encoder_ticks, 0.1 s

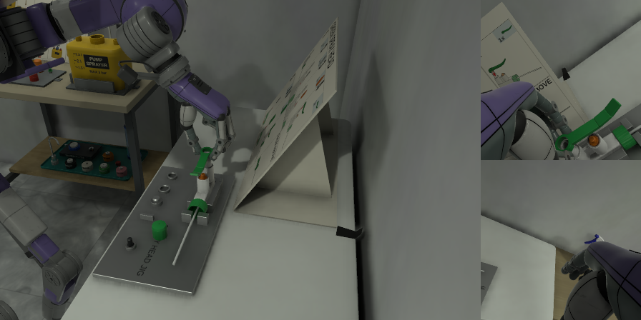R joints 154 45 -76 95 -93 101 -131, 520 -185 326, 0 0 -100, 100 0 0, 96, tips 15 -12 123, 21 106 124, 4 106 125, -13 107 122. L joints 145 43 -105 105 69 -79 82, 590 171 109, 0 0 -100, -95 -31 0, 16, tips 15 -30 124, 24 -61 125, 6 -61 124, -10 -44 55. Torso joints 338. Camera 950 -343 508, -41 72 -56, 86 51 3
3804,2565,1184,3133,993,3192,560,96,15,-12,123,21,106,124,4,106,125,-13,107,122,3702,2538,851,3238,2837,1143,2979,16,15,-30,124,24,-61,125,6,-61,124,-10,-44,55,338

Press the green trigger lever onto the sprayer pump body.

3804,2565,1184,3133,993,3192,560,96,15,-12,123,21,106,124,4,106,125,-13,107,122,3689,2540,847,3245,2822,1151,2990,1,16,-42,121,23,-54,123,6,-56,123,-10,-43,56,338
